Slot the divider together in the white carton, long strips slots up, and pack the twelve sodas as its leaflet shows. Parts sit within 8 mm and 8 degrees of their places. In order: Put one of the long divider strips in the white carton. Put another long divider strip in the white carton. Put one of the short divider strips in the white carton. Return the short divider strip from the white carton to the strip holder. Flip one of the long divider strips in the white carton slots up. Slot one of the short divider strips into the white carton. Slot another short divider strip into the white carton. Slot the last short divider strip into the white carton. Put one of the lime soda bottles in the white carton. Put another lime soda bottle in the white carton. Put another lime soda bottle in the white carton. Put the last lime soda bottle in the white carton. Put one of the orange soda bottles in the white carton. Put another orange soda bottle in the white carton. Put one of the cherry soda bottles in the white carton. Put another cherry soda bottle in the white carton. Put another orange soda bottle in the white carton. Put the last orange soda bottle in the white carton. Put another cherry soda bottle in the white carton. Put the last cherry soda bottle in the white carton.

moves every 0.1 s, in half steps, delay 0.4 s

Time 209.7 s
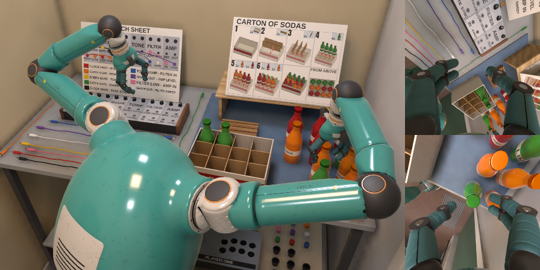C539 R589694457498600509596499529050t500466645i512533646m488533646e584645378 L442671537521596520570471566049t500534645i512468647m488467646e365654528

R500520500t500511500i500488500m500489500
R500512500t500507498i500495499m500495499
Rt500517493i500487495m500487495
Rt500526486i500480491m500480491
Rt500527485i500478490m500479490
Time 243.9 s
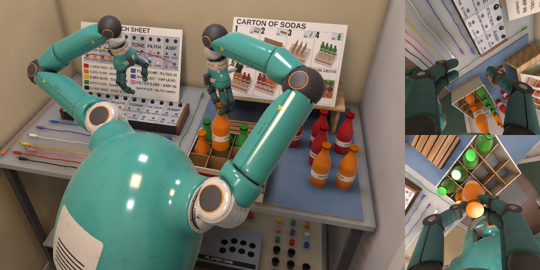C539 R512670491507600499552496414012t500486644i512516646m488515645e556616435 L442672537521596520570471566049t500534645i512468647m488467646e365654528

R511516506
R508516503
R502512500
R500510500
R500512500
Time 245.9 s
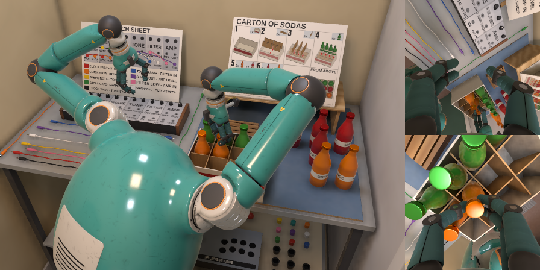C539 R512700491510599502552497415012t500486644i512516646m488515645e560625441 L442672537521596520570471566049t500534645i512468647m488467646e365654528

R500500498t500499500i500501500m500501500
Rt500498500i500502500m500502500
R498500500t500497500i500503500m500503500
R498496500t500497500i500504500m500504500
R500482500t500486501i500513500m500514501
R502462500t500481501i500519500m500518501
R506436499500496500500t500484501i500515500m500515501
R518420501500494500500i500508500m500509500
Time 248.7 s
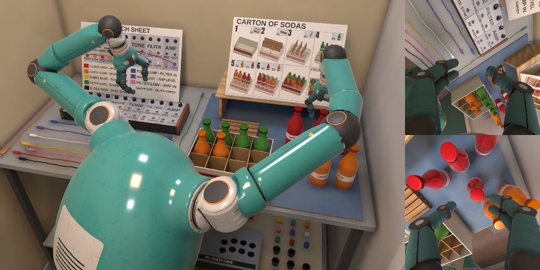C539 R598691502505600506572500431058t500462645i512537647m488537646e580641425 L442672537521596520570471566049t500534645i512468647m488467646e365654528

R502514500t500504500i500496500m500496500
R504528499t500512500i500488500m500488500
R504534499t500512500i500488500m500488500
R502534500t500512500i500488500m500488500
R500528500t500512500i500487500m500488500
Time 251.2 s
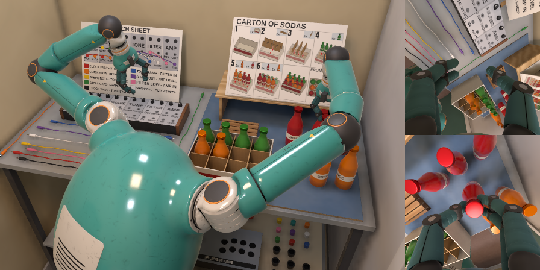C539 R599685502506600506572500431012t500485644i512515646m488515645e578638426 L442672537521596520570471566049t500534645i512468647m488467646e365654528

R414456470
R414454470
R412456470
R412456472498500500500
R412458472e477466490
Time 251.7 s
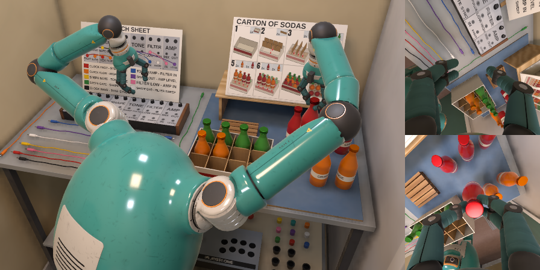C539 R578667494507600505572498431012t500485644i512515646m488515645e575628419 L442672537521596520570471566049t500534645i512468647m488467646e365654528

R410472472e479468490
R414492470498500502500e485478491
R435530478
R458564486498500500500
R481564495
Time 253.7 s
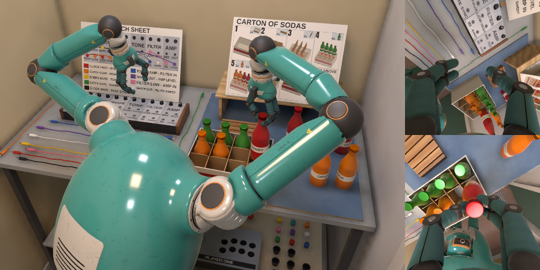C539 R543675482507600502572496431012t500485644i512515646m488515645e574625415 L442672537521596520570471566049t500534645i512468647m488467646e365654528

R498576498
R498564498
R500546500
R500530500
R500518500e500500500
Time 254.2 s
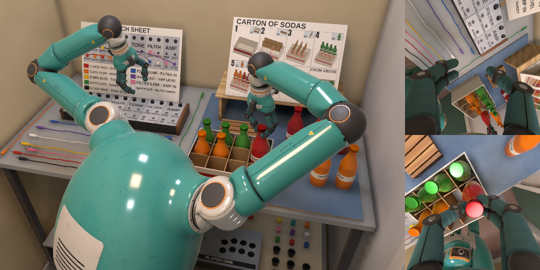C539 R543690482508600503572497431012t500485644i512515646m488515645e577630416 L442672537521596520570471566049t500534645i512468647m488467646e365654528

R498506500
hold
R500500500
hold
R500502500t500519491i500483493m500484494
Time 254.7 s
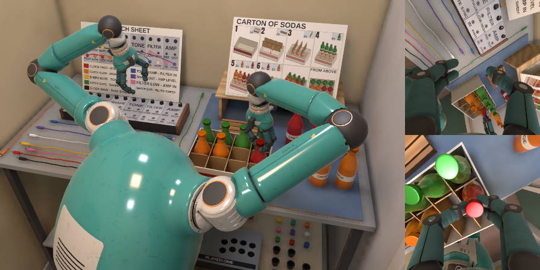C539 R543700482508600504572497431012t500486644i512515646m488515645e578632417 L442672537521596520570471566049t500534645i512468647m488467646e365654528

R500500500t500507497i500494498m500494498
Rt500499500i500501500m500501500
R500500500t500498500i500502500m500502500
Rt500497500i500503500m500503500
R500498500t500496500i500503500m500504500
R500496500t500487501i500513500m500514500
R500482500t500482501i500519500m500519500
R500464500t500484501i500515500
R502438502i500508500m500508500
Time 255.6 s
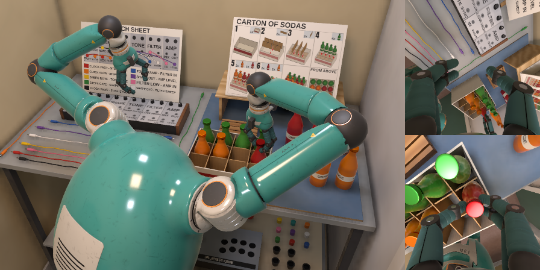C539 R543700482508600503572497431020t500481644i512520646m488518646e578632417 L442672537521596520570471566049t500534645i512468647m488467646e365654528

R508424510502500500500
R530450536m500501501
R554484562e494506531
R568506575500500502500e494514544
R569512577
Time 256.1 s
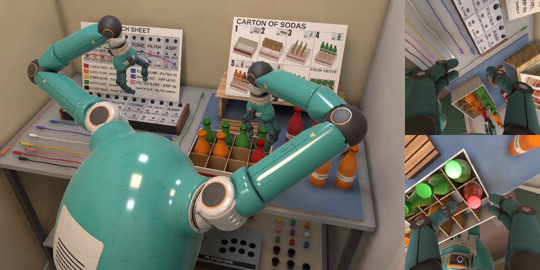C539 R545686484508600505572498431057t500463645i512537647m488536646e576628415 L442672537521596520570471566049t500534645i512468647m488467646e365654528

R567514577502500500500
R566512577
R567512579
R567514577504500499500
R564514574
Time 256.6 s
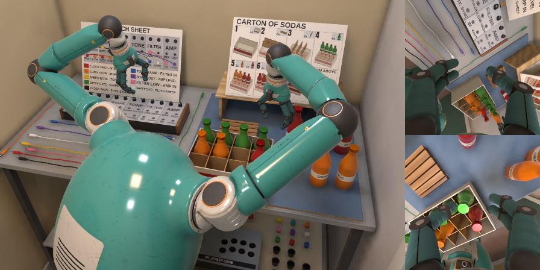C539 R561687502506600504572499431057t500462645i512537647m488537647e575633427 L442672537521596520570471566049t500534645i512468647m488467646e365654528

R561512570
R549508557
R533506541502500500500
R517504521
hold
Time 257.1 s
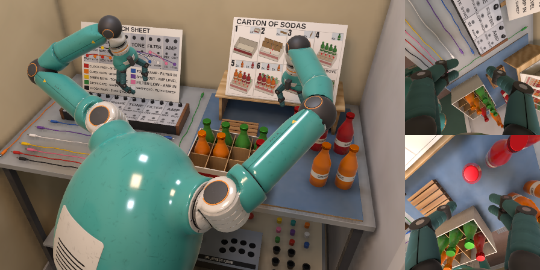C539 R580691525506600506572500431057t500462645i512537647m488537647e567641446 L442672537521596520570471566049t500534645i512468647m488467646e365654528

hold
hold
R504514501500500498500t500508500i500492500m500492500
R508528501t500512500i500488500m500488500
R506536501498502498500t500512500i500488500m500488500
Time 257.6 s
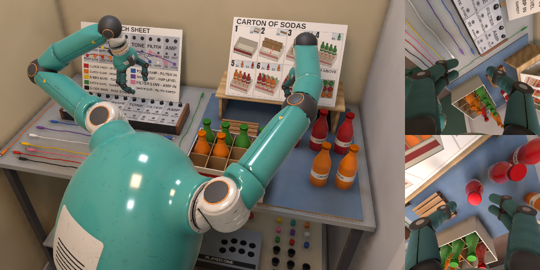C539 R583691529505600507572501431057t500462645i512537647m488537647e562645453 L442672537521596520570471566049t500534645i512468647m488467646e365654528

R504534503t500512500i500488500m500487500
R500528502t500512500i500488500m500487500
R500520500t500508500m500491500
R500510500t500508497i500493498m500493497
Rt500517492i500487495m500486494
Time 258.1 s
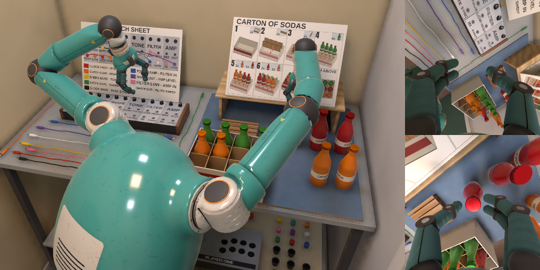C539 R584698529507600506572499431031t500476646i512524647m488524647e564648453 L442672537521596520570471566049t500534645i512468647m488467646e365654528

Rt500524488i500483492m500481492
Rt500520491i500486494m500484494
hold
Rm500484494
hold
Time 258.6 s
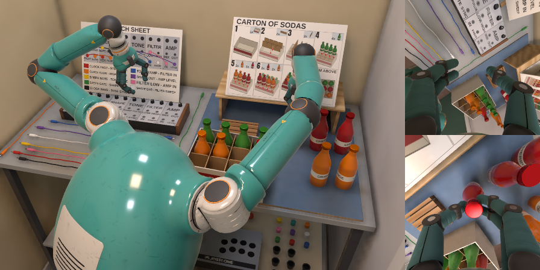C539 R584701529507600506572499431013t500485644i512514645m488516646e564649452 L442672537521596520570471566049t500534645i512468647m488467646e365654528

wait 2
R500496500
R500482500
R500460500
R498428500500502500500t500522489i500484493m500481492
R496402497500506500500t500524487i500482492m500479491
R491394494500506500500t500527485i500480491m500477490
R482398487500506500500
R464410473498506500500t500526486
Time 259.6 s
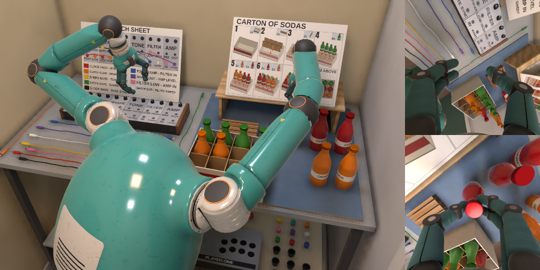C539 R584693529507600506571499430013t500485644i512515645m488516646e561646454 L442672537521596520570471566049t500534645i512468647m488467646e365654528

R448422462498506500500
R438436450498506500500e528442436
R429450445498508500500e527446428
R423458442e522454435
R421460441500506502500
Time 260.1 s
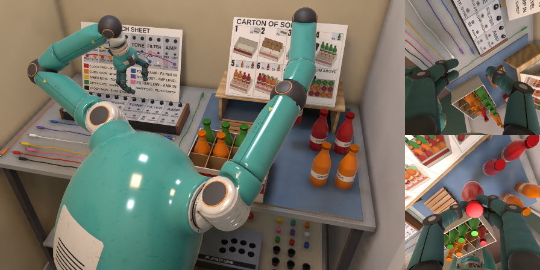C539 R577667524507600505567499426012t500485644i512514645m488516646e555633452 L442672537521596520570471566049t500534645i512468647m488467646e365654528

R421458441500506502500
R421460441498506500500
R421460443498506500500
R421460443498506502500
R421466443498506502500t500525487m500478490e486466467
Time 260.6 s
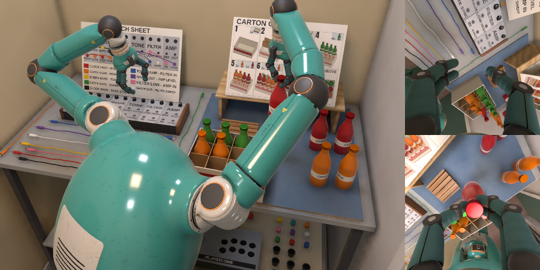C539 R554654506508600504562498422012t500485644i512514645m488515646e561621435 L442672537521596520570471566049t500534645i512468647m488467646e365654528

R421478441498508502500e486468467
R432516451498508502500e499486473
R447556464498508502500e511502482
R471582481498508502500e520514491
R491590494498506502500e524524500
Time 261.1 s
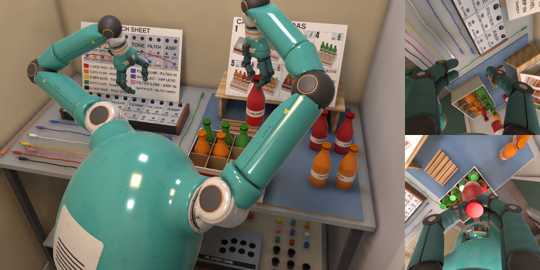C539 R535647492509600502557497418013t500485644i512514645m488515646e559612425 L442672537521596520570471566049t500534645i512468647m488467646e365654528

R500574500500504500500e520522504
R500548502500504500500e511514504
R498520500
hold
R500498500
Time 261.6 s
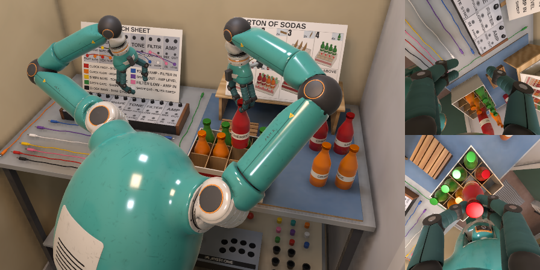C539 R527668486509600501552496415013t500485644i512514645m488515646e563616424 L442672537521596520570471566049t500534645i512468647m488467646e365654528

hold
R500500500
R500508502
R501518504
R501520504
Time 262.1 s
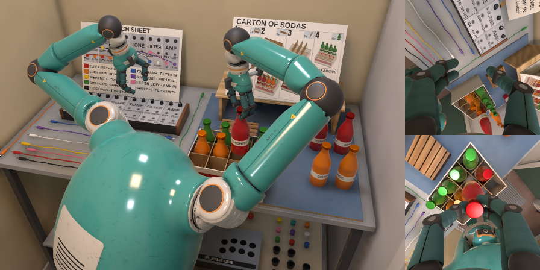C539 R527670486509600500551496414013t500485644i512514645m488515646e564616424 L442672537521596520570471566049t500534645i512468647m488467646e365654528

R500518502
R498518500
R500524498
R502536500
R502552500
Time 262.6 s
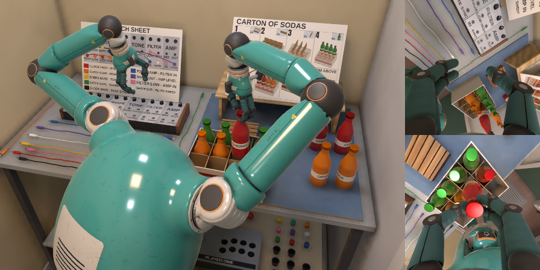C539 R527675487509600500551496414013t500485644i512514645m488515646e565618425 L442672537521596520570471566049t500534645i512468647m488467646e365654528

R502568500500498502500e513520508
R500576500
R500564500
R500548500
R500530500
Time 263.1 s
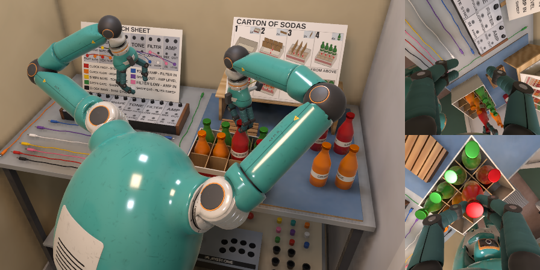C539 R528687487508600500552496415013t500485644i512514645m488515646e568622427 L442672537521596520570471566049t500534645i512468647m488467646e365654528

R500518500
R500506500
hold
hold
R500502500t500519491i500485494m500483493
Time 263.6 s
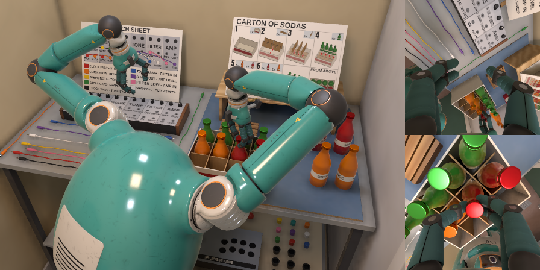C539 R528700487508600500552496415012t500485644i512514645m488516646e570627430 L442672537521596520570471566049t500534645i512468647m488467646e365654528

Rt500507497i500495498m500494498
R500500500t500499500i500501500m500501500
Rt500498500i500502500m500502500
R500500500t500497500i500503500m500503500
R500496500t500496500i500504500m500504500
R500484500t500487501i500513501m500513500
R500466498t500481501i500518501m500518500
R502440498502498500500
R511426498502494500500m500508500e492472474
R544446494500492500500
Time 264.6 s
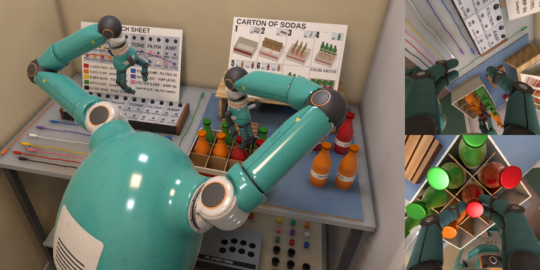C539 R528698487508600500552496415027t500478645i512521646m488522647e570627429 L442672537521596520570471566049t500534645i512468647m488467646e365654528

R579476488500490500500i500502500
R598498485502490500500t500499500
R600504485502490500500
R598506485500490500500
R598506487500492498500e522522455
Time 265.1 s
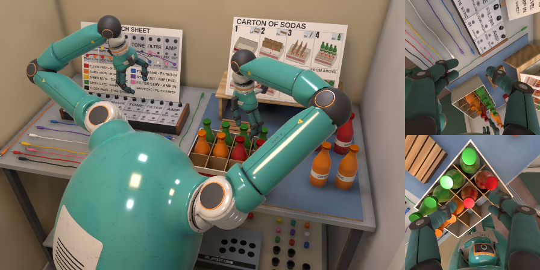C539 R537685485507600502557497418056t500463645i512536647m488536647e572624421 L441672537521596520570471566049t500534645i512468647m488467646e365654528

R600508487502492498500e518520456
R600508485502490500500e517522460
R600506485502490500500
R598506485500492498500
R598506487500492498500
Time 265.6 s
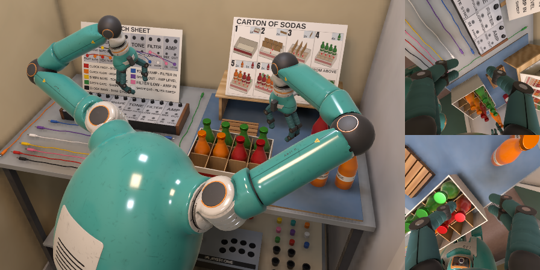C539 R567687482506600504565499424057t500462645i512537647m488536647e580632407 L442672537521596520570471566049t500534645i512468647m488467646e365654528

R590508488502492500500
R563516491502492500500
R533522496500494498500
R513514498
R504504501
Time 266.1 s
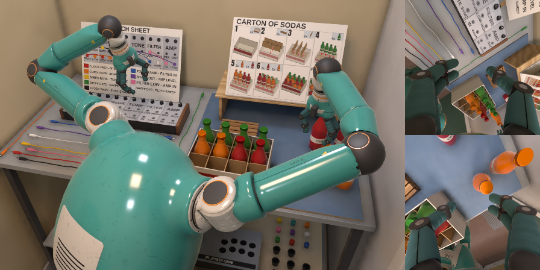C539 R593689478505600506571501430057t500462645i512537647m488536647e584638401 L442672537521596520570471566049t500534645i512468647m488467646e365654528

hold
hold
R496516499t500504500i500496500m500496500
R494530501t500512500i500488500m500488500
R496536499t500512500i500488500m500488500e503508494
R498534500502500500500t500512500i500488500m500488500e503506496
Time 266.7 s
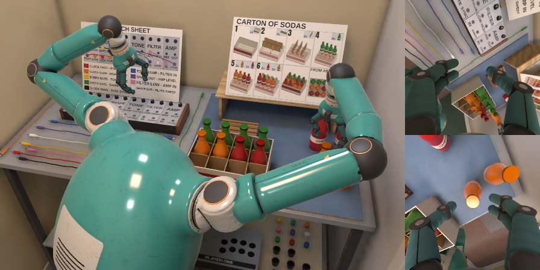C539 R596691478506600506572500431057t500462645i512537647m488536647e585640400 L442672537521596520570471566049t500534645i512468647m488467646e365654528

R500526500t500512500i500487500m500487500e503506496
R500520500t500512500i500487500m500488500
R500512500t500504499i500496499m500496499
Rt500512495i500490496m500490496
Rt500520490i500484493m500485493
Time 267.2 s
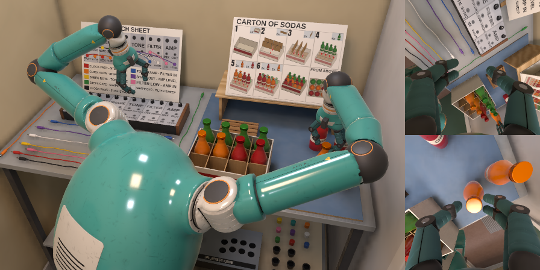C539 R595699478506600507572500431030t500476645i512523647m488523647e585642399 L442672537521596520570471566049t500534645i512468647m488467646e365654528

Rt500525487i500480491m500481491
Rt500525486i500479490m500480491
Rt500526486i500477490m500478491
hold
hold
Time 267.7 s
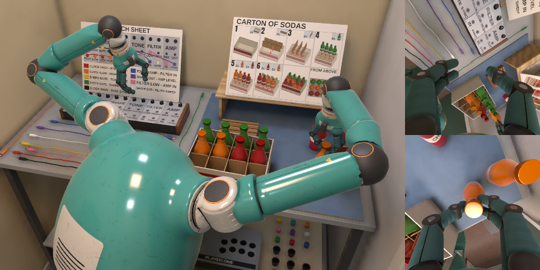C539 R595701478506600507572501431013t500485644i512516646m488515646e586642399 L442672537521596520570471566049t500534645i512468647m488467646e365654528

Rm500478490
R500496502
R500478500
R500454500
R498424500
R496398499
R494388499498500500500e481460515
R488390498e478456518
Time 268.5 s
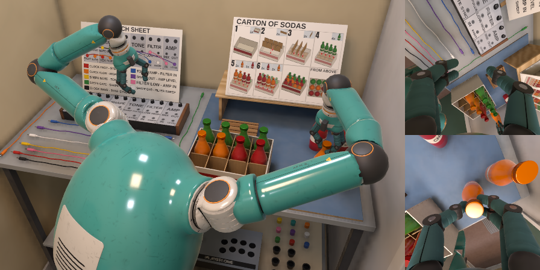C539 R595697478506600507572500431012t500485644i512515646m488514646e585641399 L442672537521596520570471566049t500534645i512468647m488467646e365654528

R466398496e477458514
R442410496e478462508
R418434491498500500500e479466502
R402454491
R396472492498500500500
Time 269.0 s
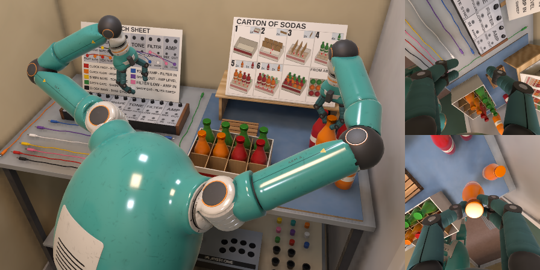C539 R592669478506600506572500431012t500485644i512515646m488514646e580631402 L442672537521596520570471566049t500534645i512468647m488467646e365654528

R392478491
R392480491
R392480491e476468510
R392480491498500500500e471464515
R390482490e470466521
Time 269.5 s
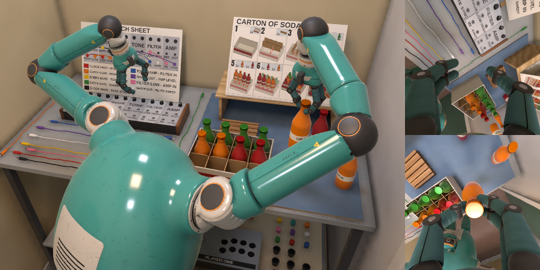C539 R563657475507600505572498431012t500485644i512515646m488514646e575623403 L442672537521596520570471566049t500534645i512468647m488467646e365654528

R392494491e469470523
R398512492e479482529
R420546494498500502500e496504534
R448572497
R476570500
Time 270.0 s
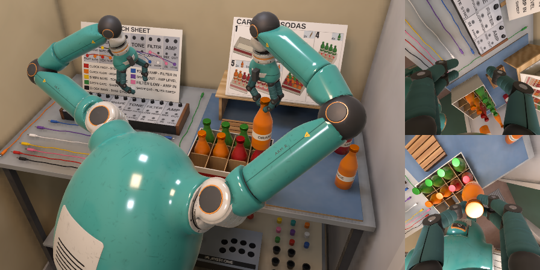C539 R533654472508600504572497431012t500485644i512515646m488514646e568614407 L442672537521596520570471566049t500534645i512468647m488467646e365654528

R494550501
R500526500t500525487m500479491
hold
hold
R500510500
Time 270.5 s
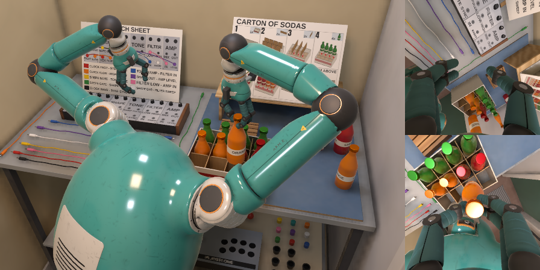C539 R523670471507600503572497431012t500485644i512515646m488514646e568617413 L442672537521596520570471566049t500534645i512468647m488467646e365654528

R502522500
R502524500
R502518500
R500518500
R498524500t500524488i500478490m500480491
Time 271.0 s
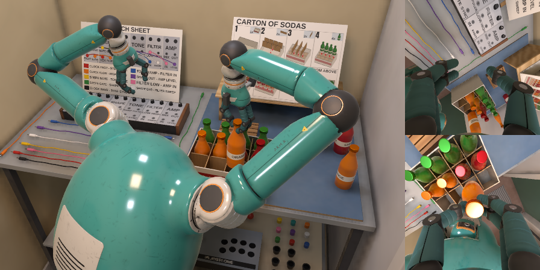C539 R523673471507600503572497431012t500485644i512515646m488514646e570618414 L442672537521596520570471566049t500534645i512468647m488467646e365654528

R498538500500500498500e503504505
R498552500e504508509
R498568498500500498500e510516514
R498576498502500498500e511522518
R498564500e509520516
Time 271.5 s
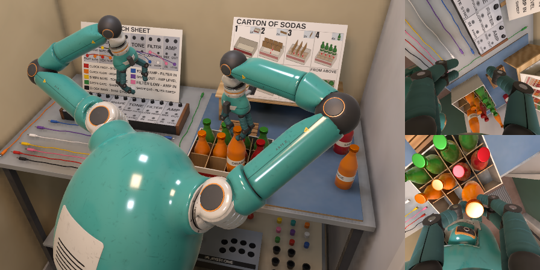C539 R523680471507600503572497431013t500485644i512515646m488514646e571620415 L442672537521596520570471566049t500534645i512468647m488467646e365654528

R498548500e505516515
R498530500
R500516500
R500506500
hold
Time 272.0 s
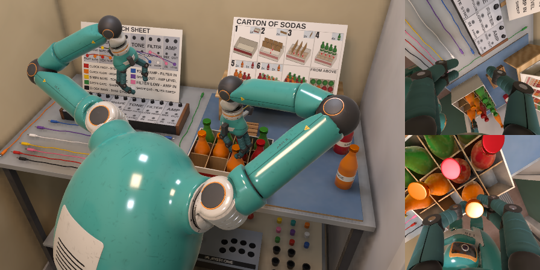C539 R523699470508600504572497431013t500485644i512515646m488514646e573625420 L442672537521596520570471566049t500534645i512468647m488467646e365654528

hold
R500504498t500512495i500489496m500490496
Rt500501500i500499500m500499500
R500502498t500499500i500501500m500501500
Rt500498500i500502500m500503500
Rt500497500i500503500m500504500
R500498500t500492500i500508500m500509500
R500484500t500480500i500518499m500517500
R500464500t500482501i500517500m500517501
R502438498500502500500m500512500
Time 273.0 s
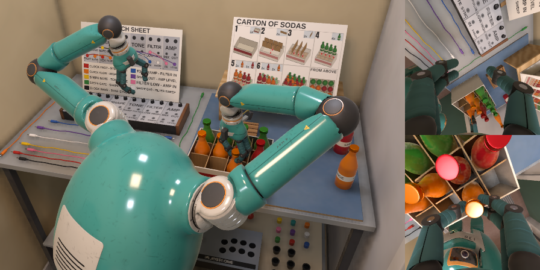C539 R523700470508600504572497431019t500482644i512518647m488517646e574626420 L442672537521596520570471566049t500534645i512468647m488467646e365654528

R513424498500504500500m500506500
R549444501500506500500e506492456
R585478503500508502500
R601496504500508502500
R603504502500508500500
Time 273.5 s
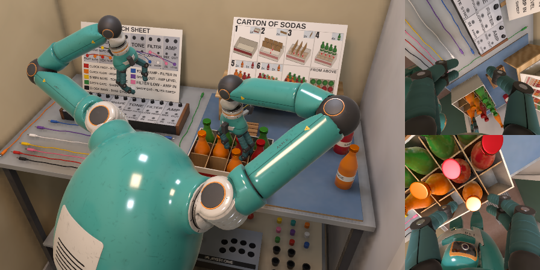C539 R523690470508600504572497430056t500463645i512536647m488535647e573623416 L442672537521596520570471566049t500534645i512468647m488467646e365654528

R603506504500508498500
R603504504500508498500
R603504502500508500500e512520468
R603506502500506500500e509516473
R603504504502506498500
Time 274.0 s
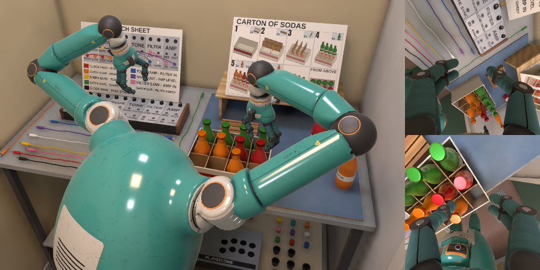C539 R550686472508600504566498425057t500462646i512537647m488537647e580630403 L442672537521596520570471566049t500534645i512468647m488467646e365654528

R603504504502508498500
R601506504500508500500
R601506504500508500500
R603504504500508498500
R603504504500508498500
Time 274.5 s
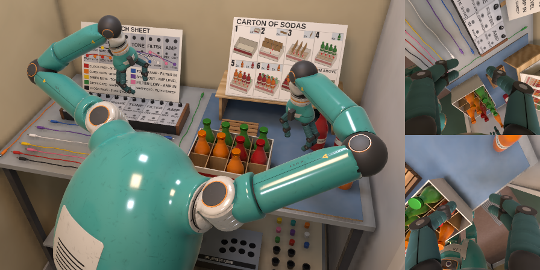C539 R578687473507600504561499420057t500462646i512537647m488537647e583636396 L442672537521596520570471566049t500534645i512468647m488467646e365654528

R599504503502506500500e504508523
R591506504502506500500e502506525
R564514503500506498500
R536522502500504498500
R514516502
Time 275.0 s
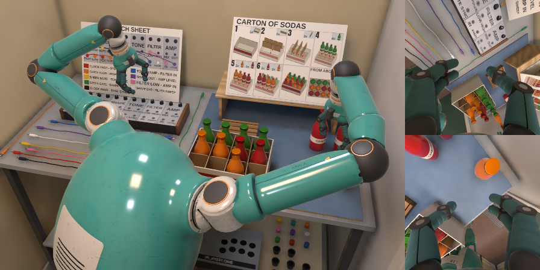C539 R604688474507600504555499417057t500462646i512537647m488537647e585640400 L442672537521596520570471566049t500534645i512468647m488467646e365654528

hold
hold
hold
R500512498t500504500i500496500m500496500
R500526498t500512500i500488500m500488500
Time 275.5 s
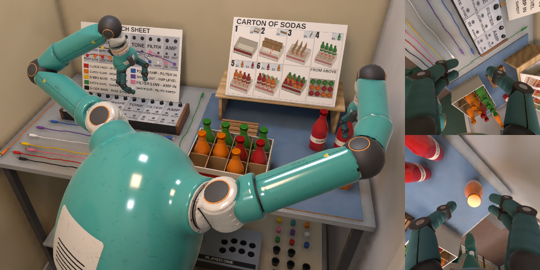C539 R616692475507600504552500415057t500462646i512537647m488537647e585642403 L442672537521596520570471566049t500534645i512468647m488467646e365654528

R500534498t500512500i500488500m500488500
R500532500t500512500i500488500m500488500
R500528500t500512500i500488500m500488500
R500520500t500512500i500488500m500488500
R498510500t500504499i500497499m500497499
